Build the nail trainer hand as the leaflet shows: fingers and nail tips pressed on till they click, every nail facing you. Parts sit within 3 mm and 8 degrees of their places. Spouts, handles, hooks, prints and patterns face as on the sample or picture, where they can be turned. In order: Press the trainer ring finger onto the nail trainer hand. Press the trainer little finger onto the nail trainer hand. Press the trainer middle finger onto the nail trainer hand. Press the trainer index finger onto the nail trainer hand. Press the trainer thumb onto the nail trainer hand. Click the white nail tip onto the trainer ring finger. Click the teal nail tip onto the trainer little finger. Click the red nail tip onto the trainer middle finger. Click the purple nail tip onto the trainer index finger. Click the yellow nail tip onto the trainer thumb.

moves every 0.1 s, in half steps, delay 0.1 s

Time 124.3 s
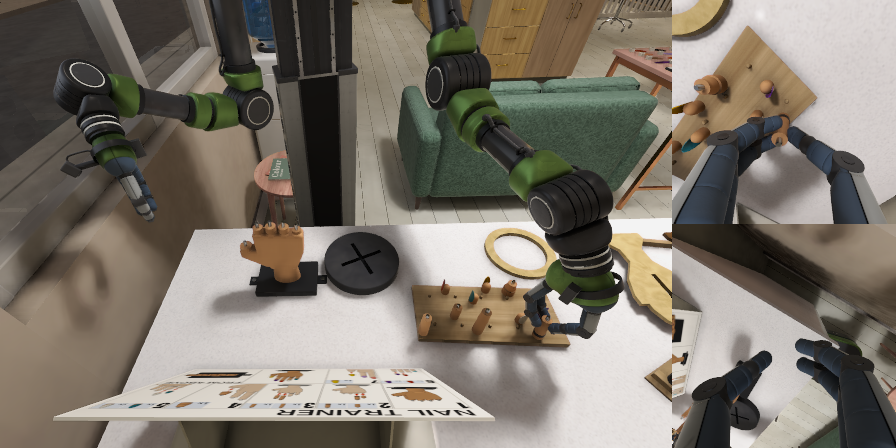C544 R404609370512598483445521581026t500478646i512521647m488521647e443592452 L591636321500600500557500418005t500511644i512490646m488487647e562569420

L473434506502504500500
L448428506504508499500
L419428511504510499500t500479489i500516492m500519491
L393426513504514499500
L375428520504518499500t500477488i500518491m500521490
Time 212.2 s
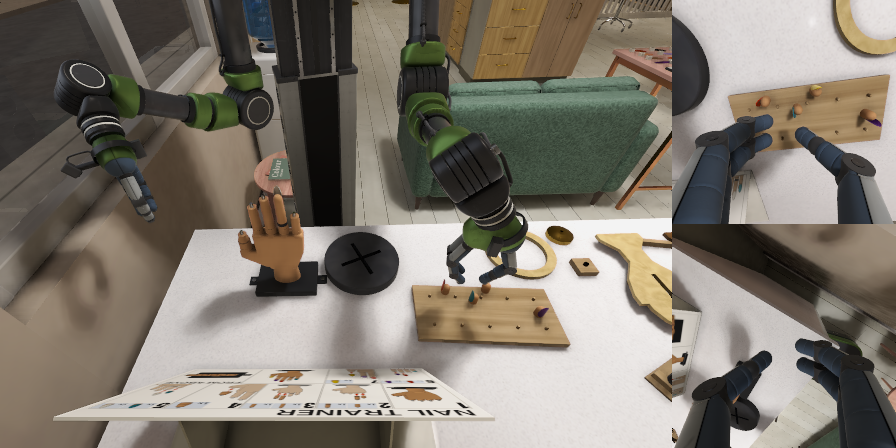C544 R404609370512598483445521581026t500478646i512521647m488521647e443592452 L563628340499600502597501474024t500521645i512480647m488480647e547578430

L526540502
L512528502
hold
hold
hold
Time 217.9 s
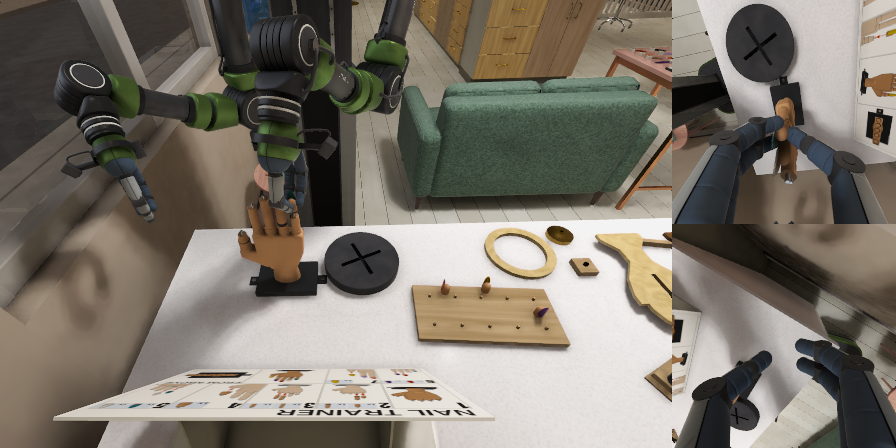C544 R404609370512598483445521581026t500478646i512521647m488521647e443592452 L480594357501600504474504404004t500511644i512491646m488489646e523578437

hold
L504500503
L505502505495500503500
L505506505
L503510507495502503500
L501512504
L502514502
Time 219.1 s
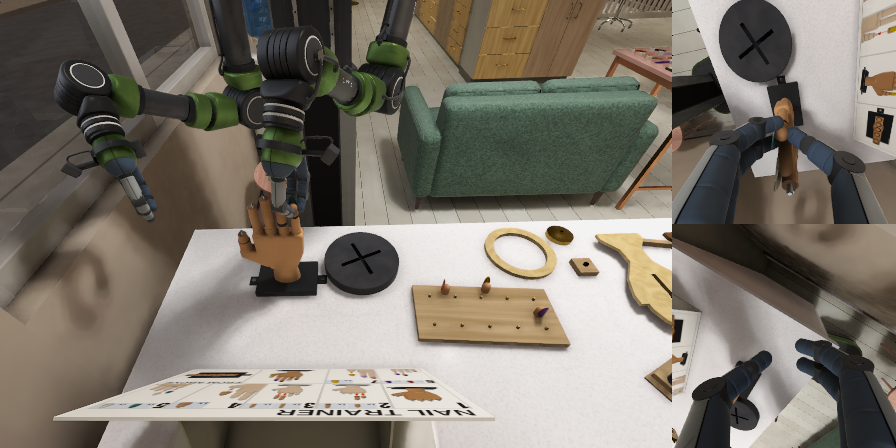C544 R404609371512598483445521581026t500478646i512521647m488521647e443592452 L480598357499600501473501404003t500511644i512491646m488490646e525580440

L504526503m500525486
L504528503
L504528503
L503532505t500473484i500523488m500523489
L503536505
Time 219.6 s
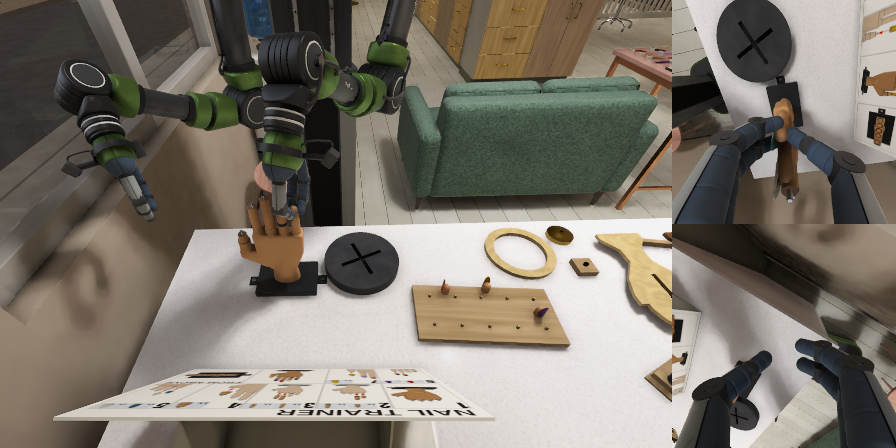C544 R404609371512598483445521581026t500478646i512521647m488521647e443592452 L480599357498600501473500404003t500510643i512491646m488490645e525580440

L504540503
L502500498500500500500
L502500500
hold
L502504502500500500500
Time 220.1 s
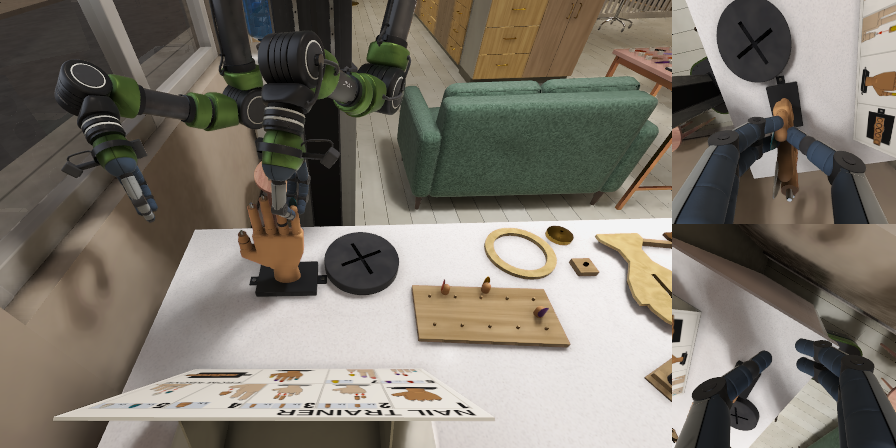C544 R404609371512598483445521581026t500478646i512521647m488521647e443592452 L480599357499600501473501404003t500510643i512491646m488489646e525580440

hold
hold
L503500505
L503496505
hold
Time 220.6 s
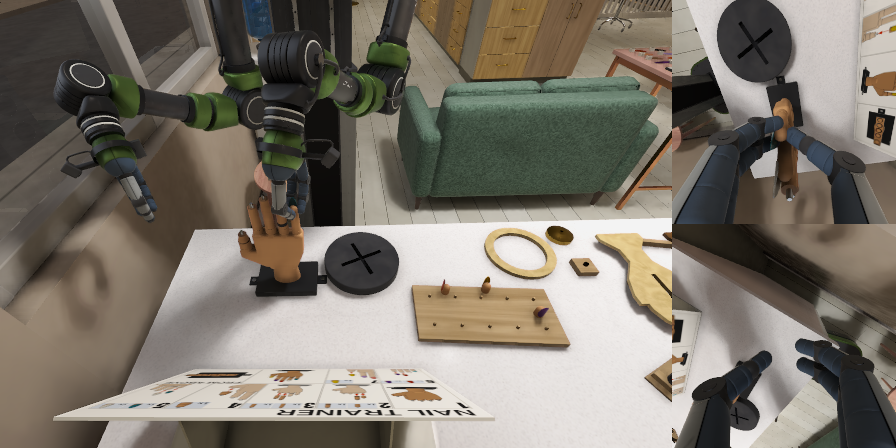C544 R404609370512598483445521581026t500478646i512521647m488521647e443592452 L480599357499600501473501404003t500510643i512491646m488489646e525580440

L504496503500500498500m500524488
Lt500478488i500520490m500520490
Lt500482491i500517492m500517492
Lt500479489i500519491m500520491
Lt500475486i500521489m500522489
Lt500487494i500511495m500512495
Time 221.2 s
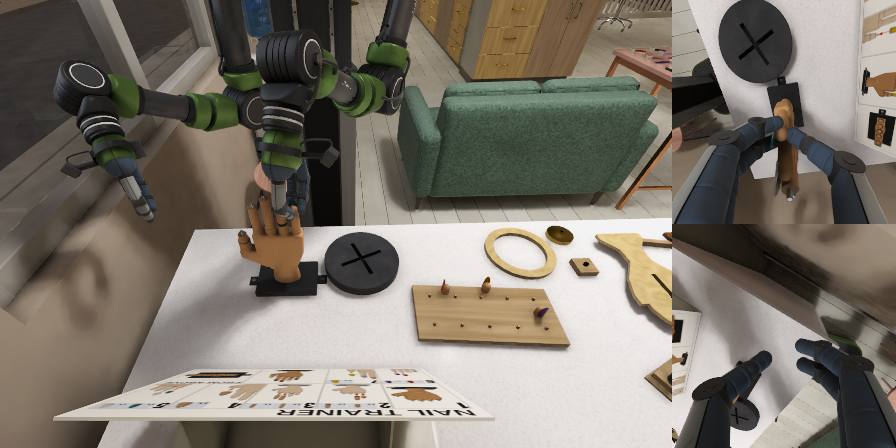C544 R404609370512598483445521581026t500478646i512521647m488521647e443592452 L480599357499600502473501404005t500512644i512490646m488488646e525580440

Lt500501500i500501500m500501500
Lt500502500i500499500m500499500
Lt500502500i500497500m500497500
Lt500503500i500496500m500496500
Lt500506500i500492500m500493500
Lt500506501i500491500m500493500
Li500491500m500493500
Lt500502501i500497500m500498500
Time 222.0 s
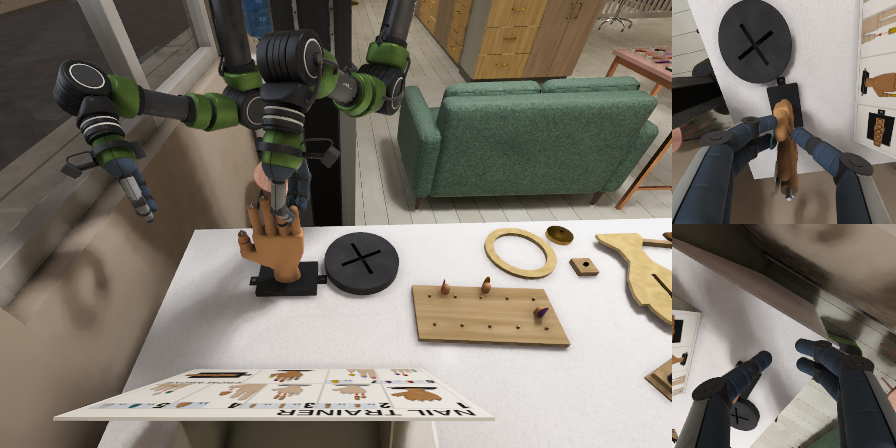C544 R404609370512598483445521581026t500478646i512521647m488521647e443592452 L480598357500600501473501404019t500518644i512483646m488482646e525580440

hold
L499492504t500501500
L499478504t500501500m500501500
L502462502500498502500
L504448503
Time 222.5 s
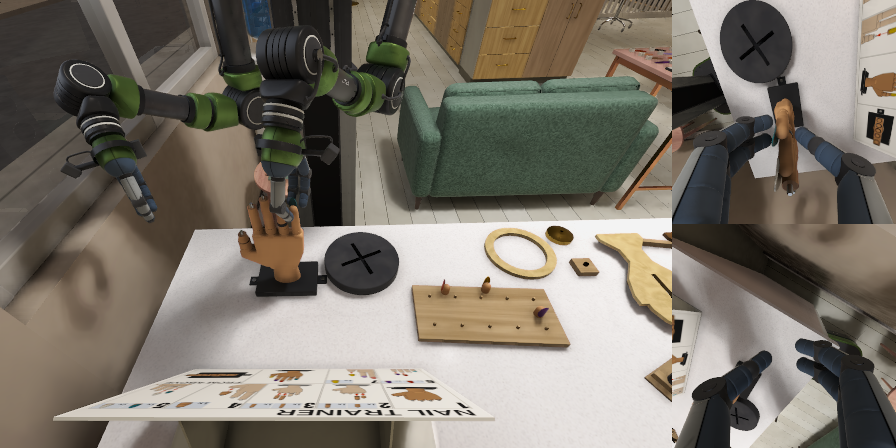C544 R404609370512598483445521581026t500478646i512521647m488521647e443592452 L480597357500600502473501404024t500521645i512480646m488480646e525580440

L522450504502490500500
L550468502504474499500
L581496499507454497500
L607526493507438497500
L620546487505426497500
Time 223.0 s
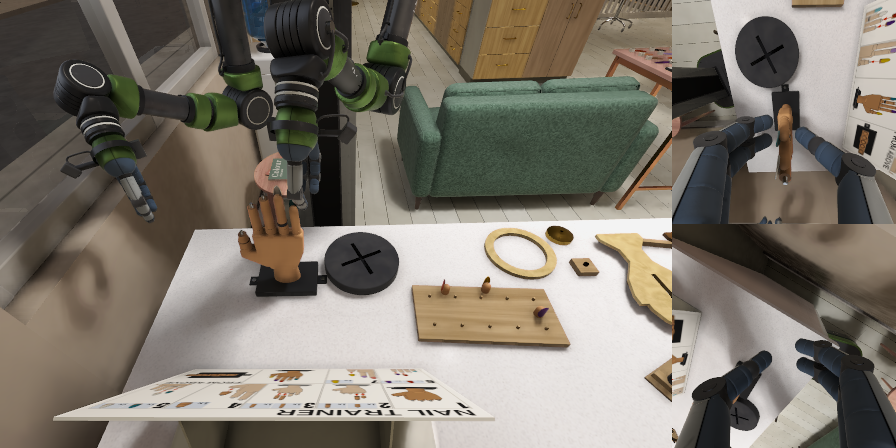C544 R404609370512598483445521581026t500478646i512521647m488521647e443592452 L488590357499600504490504401024t500521645i512480646m488480646e525578437

L629562478505418497500
L633572477503414496500
L636576475501414496500
L635578477499414496500
L637580480499414496500
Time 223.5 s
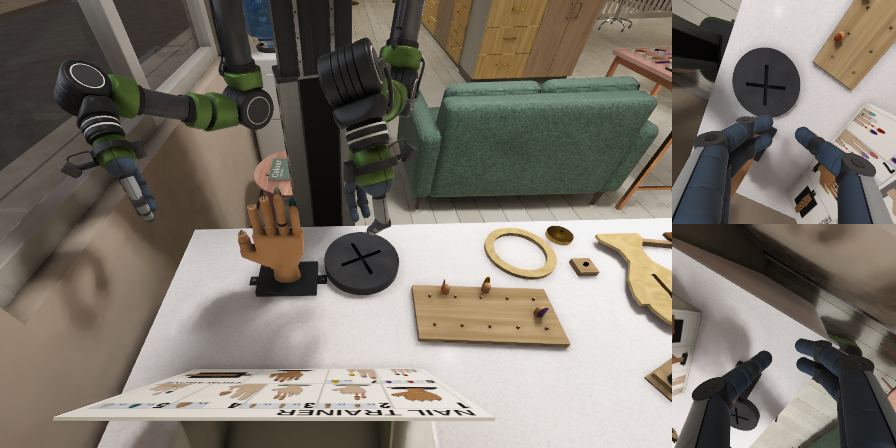C544 R404609370512598483445521581026t500478646i512521647m488521647e443592452 L515604352498600506547506412024t500521645i512480646m488480646e534581439

L635580481497414495500
L632582483497416495500
L624580486495420493500
L613574488495428493500
L595568491495438495500
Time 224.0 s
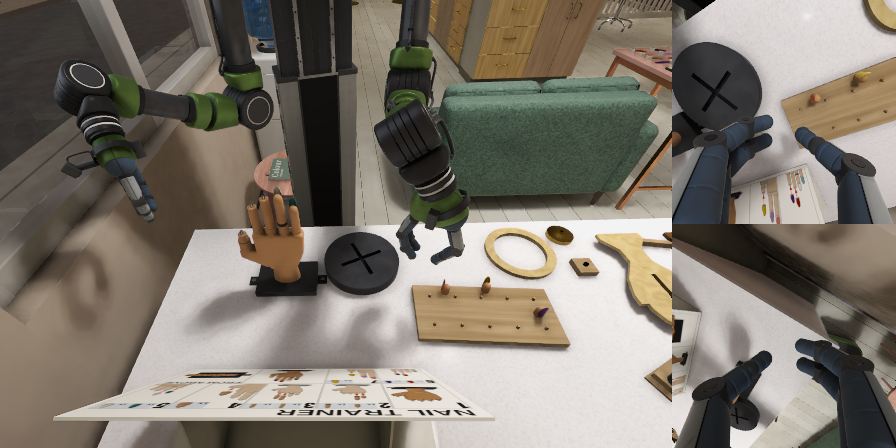C544 R404609370512598483445521581026t500478646i512521647m488521647e443592452 L542621348498600503589503454024t500521645i512480646m488480646e541582438

L574562494495450495500
L549556498496466497500
L528546503496480497500
L513532504
hold
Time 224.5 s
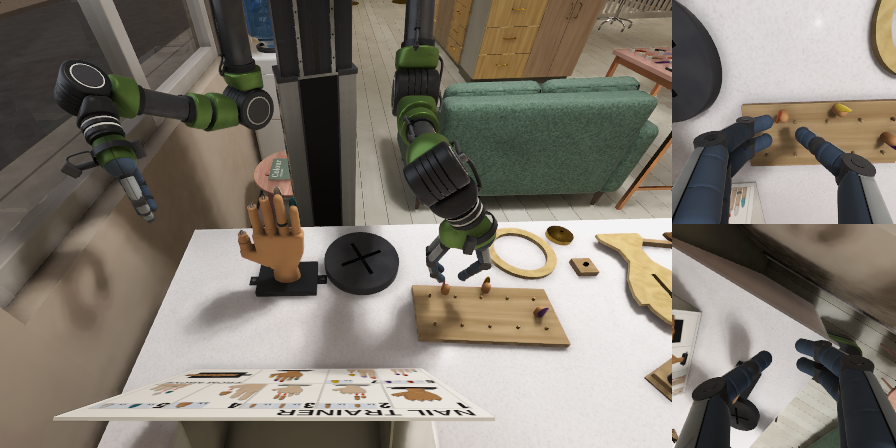C544 R404609370512598483445521581026t500478646i512521647m488521647e443592452 L555633346500600500598500482024t500521645i512480646m488480646e545581436

L502506502
hold
hold
hold
L500510502500498500500
L500520502502496500500
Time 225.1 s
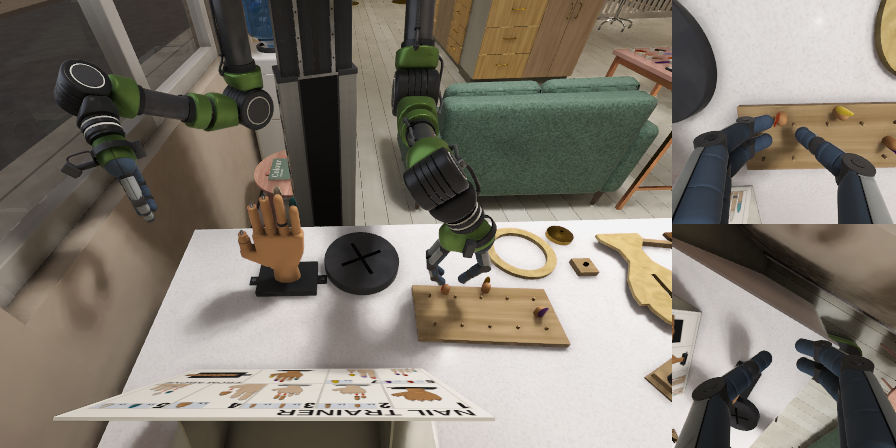C544 R404609370512598483445521581026t500478646i512521647m488521647e443592452 L555635346500600499599500483024t500521645i512480646m488480646e545581436

L498532502502494500500
L500534502
L500534502
L502528502
L502518502
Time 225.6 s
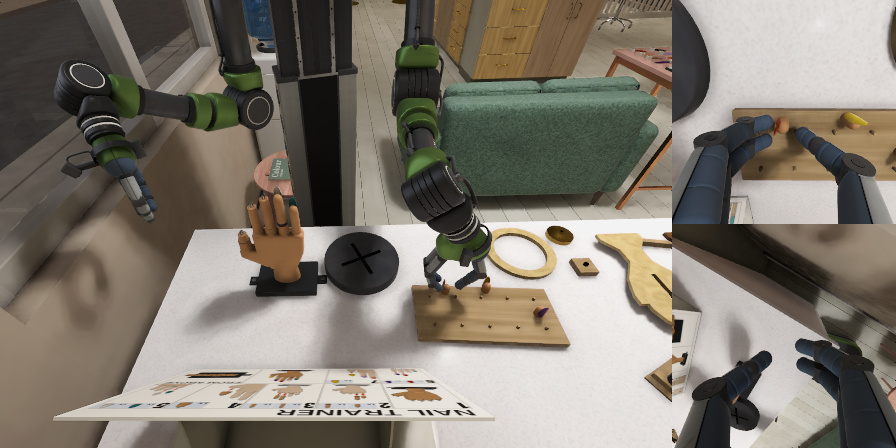C544 R404609370512598483445521581026t500478646i512521647m488521647e443592452 L555641346500600500599500486024t500521645i512480646m488480646e545580435

hold
hold
hold
Lt500496500i500503500m500504500
hold
Lt500495500i500504500m500505500
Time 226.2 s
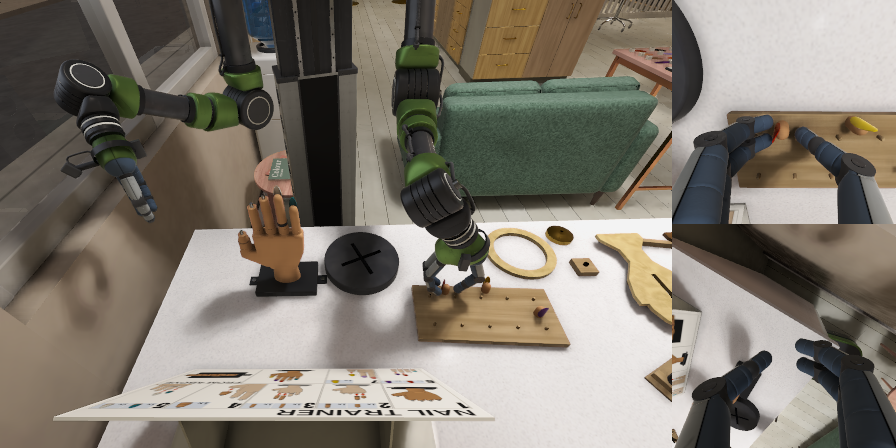C544 R404609370512598483445521581026t500478646i512521647m488521647e443592452 L555643346500600500599500486022t500520645i512480646m488481646e545580434

Lt500495500i500504500m500505500
Lt500495500m500505500
Lt500495500i500504500m500505500
Lt500495500i500504500m500505500
Lt500501500i500501501m500505500
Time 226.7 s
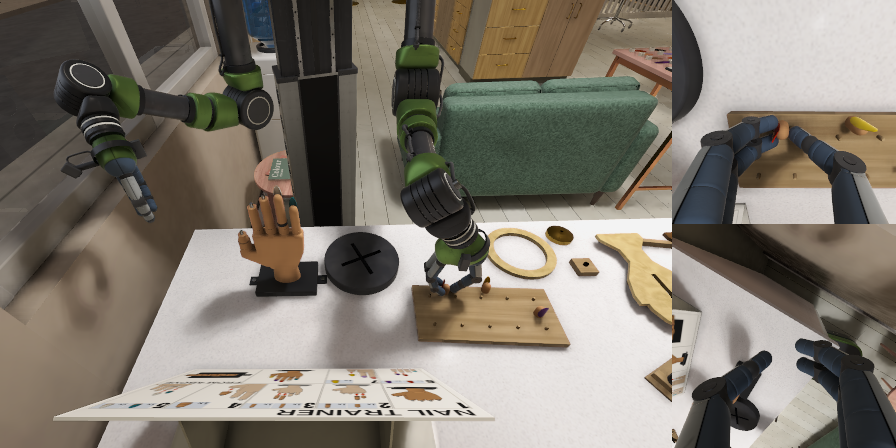C544 R404609370512598483445521581026t500478646i512521647m488521647e443592452 L555643346500600500599500486010t500513646i512485646m488488647e545580434

L499500504i500499500m500506499
Lt500492497i500505498m500505498
Lt500480491i500513495m500512494
Lt500478489i500514494m500513493
L502496502t500479489i500516493m500516492
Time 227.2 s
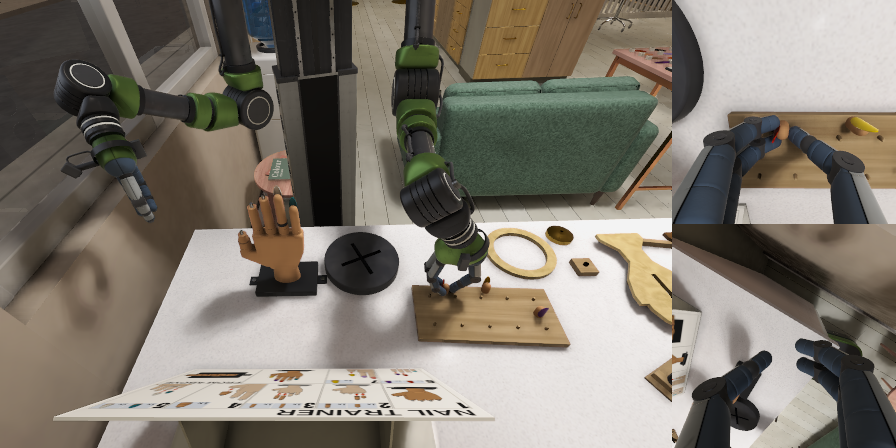C544 R404609370512598483445521581026t500478646i512521647m488521647e443592452 L555644346500600500599500486005t500511645i512487646m488491647e545580435

L502486502t500479489i500518492m500517492
L500470502t500479489
L494452501500502500500
L484438499500506500500i500519492m500518491
L462428500502514500500
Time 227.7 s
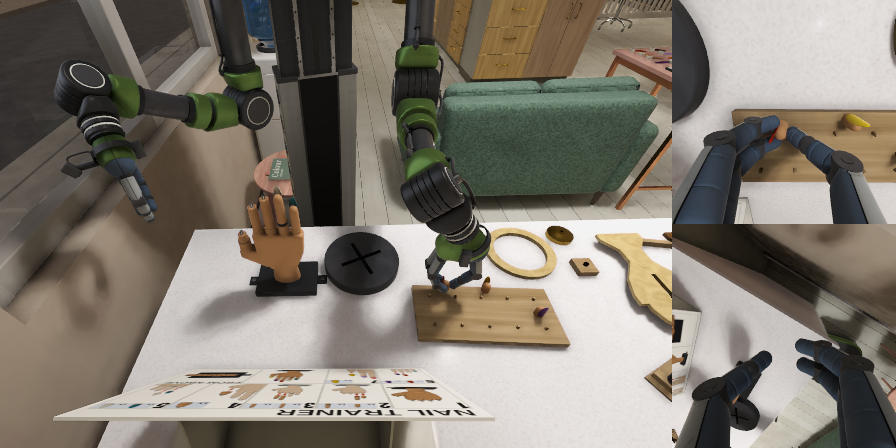C544 R404609370512598483445521581026t500478646i512521647m488521647e443592452 L554640346500600500599500485004t500510644i512487646m488491646e545580435

L437424500502524500500
L407418501504532501500
L388414502504538501500
L374410504504542503500
L369412505502544502500
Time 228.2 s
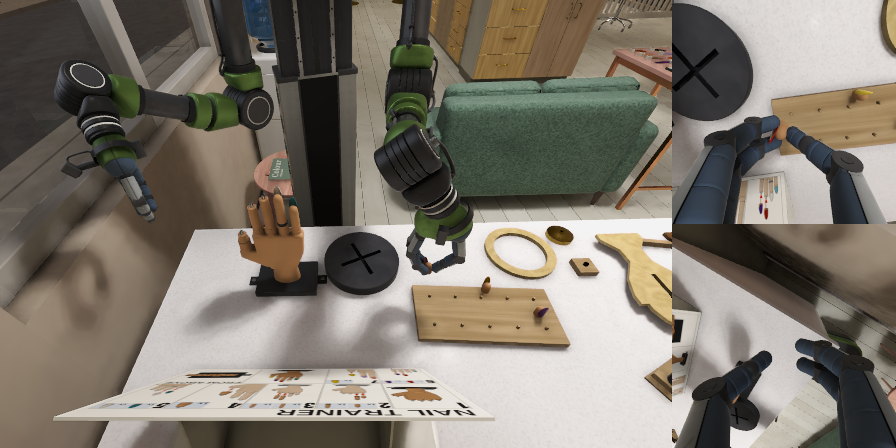C544 R404609370512598483445520581026t500478646i512521647m488521647e443592452 L541624346500600502595500469004t500510644i512487646m488491646e540580434

L367412509502546502500t500478488i500520491m500519491
L367410509500546502500t500477487i500521490m500520490
L369408511499546504500
L368408513499544504500
L370408515499544504500
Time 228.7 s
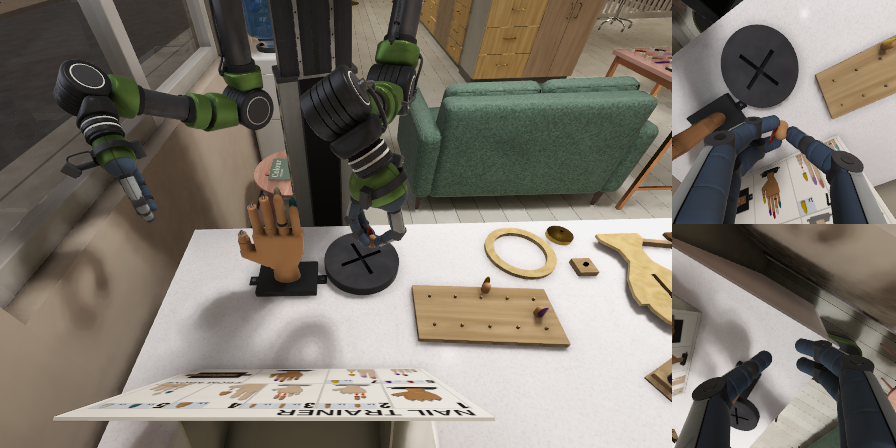C544 R404609370512598483445520581026t500478646i512521647m488521647e443592452 L513606347500600503580501440003t500510644i512487646m488491646e529577432

L369408519500546502500
L373410522502548502500
L374414524501548504500
L386424530501544504500
L399440536501540504500
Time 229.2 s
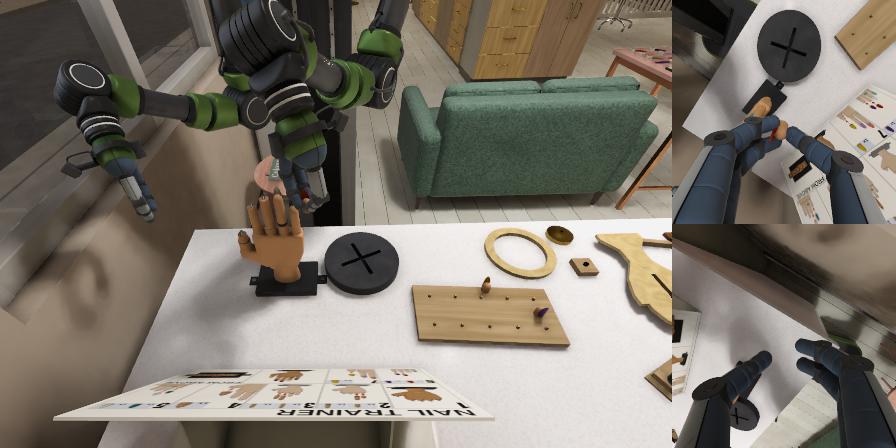C544 R404609370512598483445521581026t500478646i512521647m488521647e443592452 L485587350499600503556503417003t500510644i512487646m488491646e517570428

L421470540504532503500
L442498535504526503500
L468520525
L486526514
L499520506500502502500
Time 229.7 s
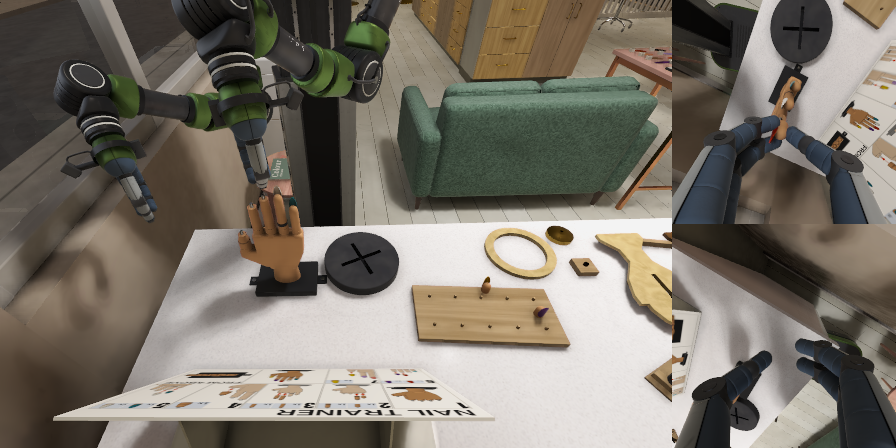C544 R404609371512598483445521581026t500478646i512521647m488521647e443592452 L469581357499600505536505407003t500510644i512487646m488491646e510567430

hold
hold
Lt500477488i500522489
hold
hold
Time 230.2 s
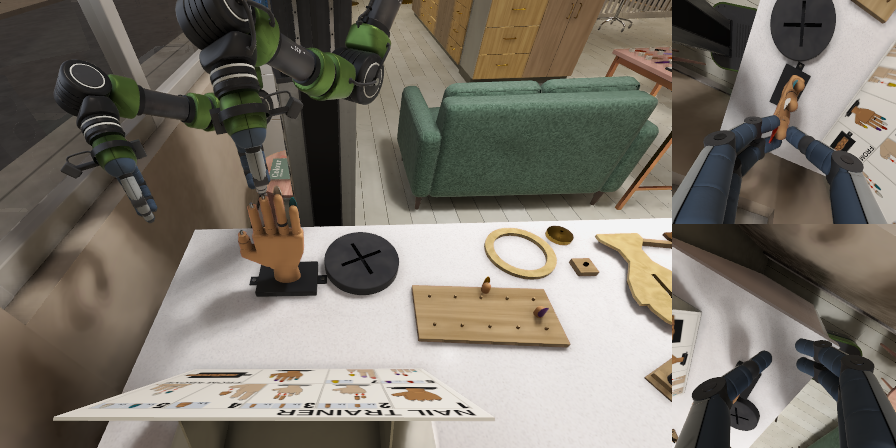C544 R404609370512598483445521581026t500478646i512521647m488521647e443592452 L468584357498600505535505406003t500510644i512487646m488491646e510568431

L502500502500502502500
L502502500497508504500
L502506500497510504500
L502510500
L502512502
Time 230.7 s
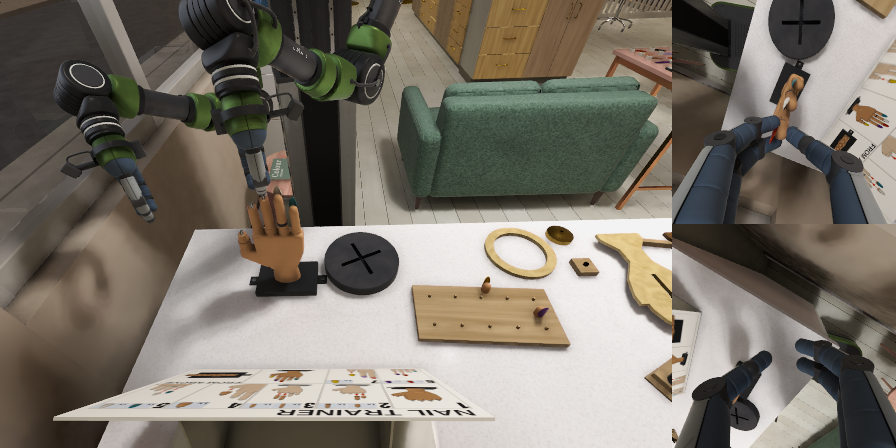C544 R404609370512598483445521581026t500478646i512521647m488521647e443592452 L468584357497600504532505405003t500510644i512487646m488491646e511569431

L502514502
L502514502
L502514502
L501516504t500475486i500524488m500522488
L501520504t500473484i500525486m500523487
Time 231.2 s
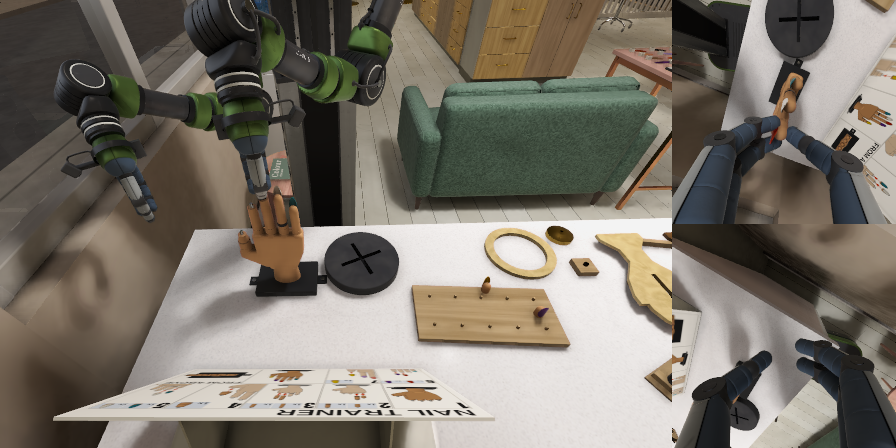C544 R404609371512598483445521581026t500478646i512521647m488521647e443592452 L468587356496600504530505405003t500510644i512488646m488491646e512570432

L502524502i500525487
L502526502m500523488
L502528502
L501528504t500472482i500523489
L501532504
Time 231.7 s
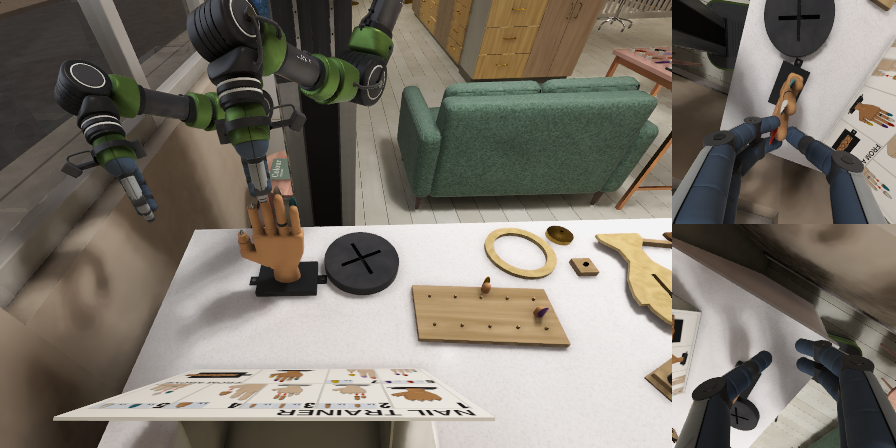C544 R404609371512598483445521581026t500478646i512521647m488521647e443592452 L468588356496600504530505405003t500509644i512487645m488492646e512570432

L501536504
L501540504
L500500500500500500500
L502500502502500498500
hold
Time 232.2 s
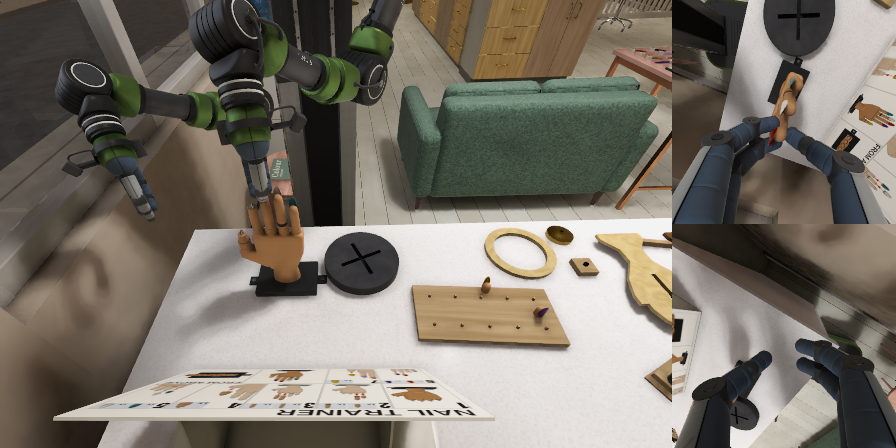C544 R404609371512598483445521581026t500478646i512521647m488521647e443592452 L468589356496600503530504405002t500509643i512487645m488492645e512570432

hold
L502502502
hold
L501502504
L501498504
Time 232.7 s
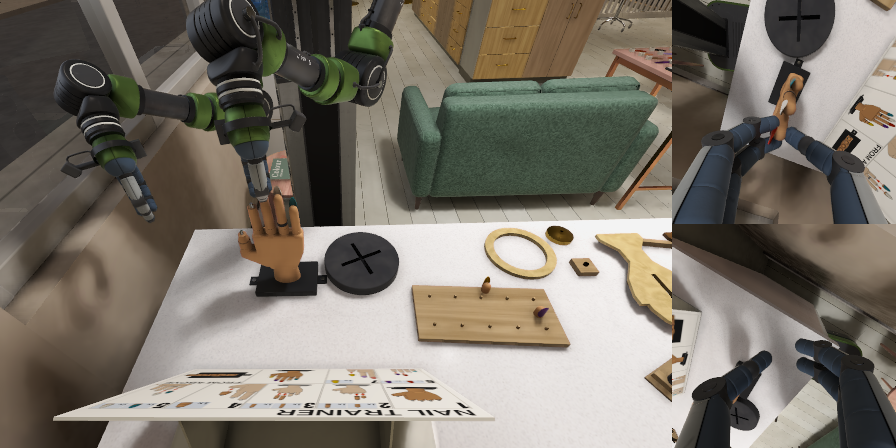C544 R404609371512598483445521581026t500478646i512521647m488521647e443592452 L468588356496600504530505405003t500509643i512487645m488491646e512570432

L501496504
L501494504
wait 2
Lt500479489i500519492m500518491
Lt500492497i500506498m500506498
Lt500501500i500499500m500499500
